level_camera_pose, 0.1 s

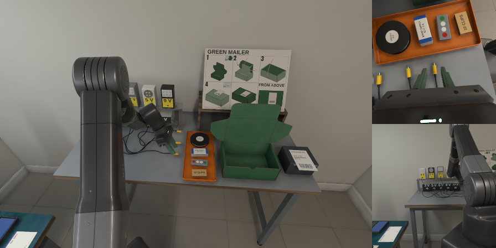R -60 654 617, 41 91 -8, -18 0 -98, 34. Base. Head -47 39. Camera 696, 0 63 78, 100 0 0
R485664404541591492482500402034 B500500500 E500500

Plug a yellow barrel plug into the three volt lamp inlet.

R485668404541591493484500401034
